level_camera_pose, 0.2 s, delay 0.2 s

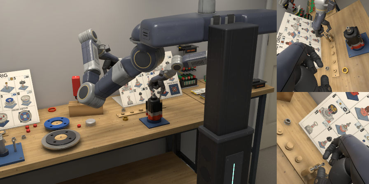R 87 644 1665, -6 100 5, -76 -8 64, 9, tips 17 30 106, 18 64 108, 6 43 74, -10 40 66, -21 39 60. L -140 469 1464, 1 100 0, -73 1 -69, 9, tips 18 -30 107, 18 -64 108, 6 -43 74, -10 -40 66, -21 -39 60. Base. Camera 743, -1 36 93, 100 2 0
R522661666494600505424492564009t500500500i500500500m500500500r500500500l500500500 L465617616501600500427501431009t500500500i500500500m500500500r500500500l500500500 B500500500

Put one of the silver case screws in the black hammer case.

R522668666494600505424492564009t500500501
